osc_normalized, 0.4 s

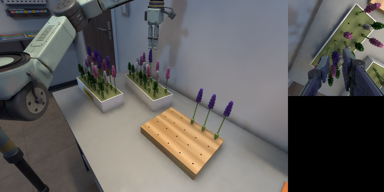R 773 83 275, 0 0 -100, -86 -51 0, 23. Base. Camera 297 -447 461, 52 64 -56, 79 -61 2

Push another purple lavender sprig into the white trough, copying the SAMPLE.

[-0.082, -0.421, 0.072, 0.000, 0.000, 0.000, 0.61, 0.000, 0.000, 0.000]
